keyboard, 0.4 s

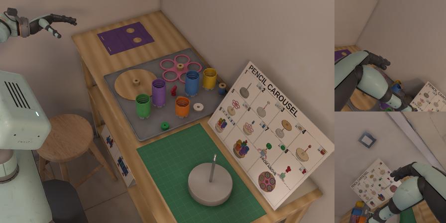R 202 749 291, -22 7 97, 91 37 18, 81, tips 13 -10 103, 18 89 104, 3 90 105. L -323 717 982, 93 17 -31, -30 -11 -95, 81, tips 13 10 103, 18 -89 104, 3 -89 105. Base. Camera 1116, 1 75 66, 100 -1 0

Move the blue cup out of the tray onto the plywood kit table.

R> w1 L> d79 f90 s33 i5 e11 j18
